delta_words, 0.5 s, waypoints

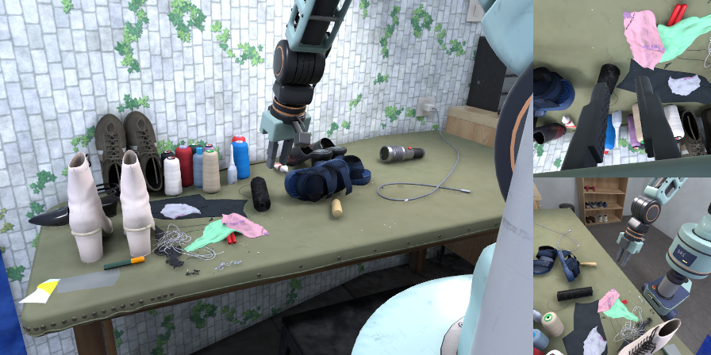R 23 288 806, -15 95 27, -83 2 -55, 22. Camera 450, 0 36 93, 100 -1 0

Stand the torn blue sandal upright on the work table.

R right 101 down 75 away 137 tipaway 21 ccw 15 tipleft 9
